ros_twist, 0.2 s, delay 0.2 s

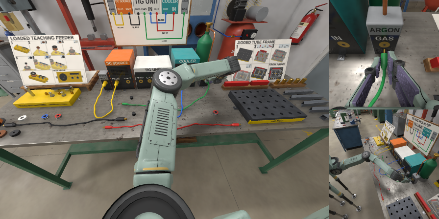R 817 -514 84, 68 -16 -72, -23 -97 0, 15. Base. Camera 234 -24 501, 68 -21 -70, -30 -95 0

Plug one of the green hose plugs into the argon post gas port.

twist: {linear: {x: 0.029, y: -0.008, z: 0.000}, angular: {x: 0.00, y: -0.03, z: 0.09}}
gripper: {position: 0.000}
cmd_vel: {linear: {x: 0.000, y: 0.000}, angular: {z: 0.00}}
